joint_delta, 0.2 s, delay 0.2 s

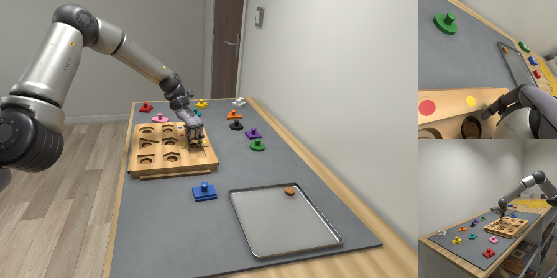R joints 135 1 -36 95 -15 -54 111, 400 -438 850, 0 0 -100, -65 -76 0, 17, tips 12 19 105, 12 60 106, 6 37 55, -9 35 49. Torso joints 641. Base. Camera -307 -514 1250, 88 4 -48, 6 -100 3

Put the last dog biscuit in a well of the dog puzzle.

R538553441522455560424504t500498500i500502500m500500508r500499505 B500500500
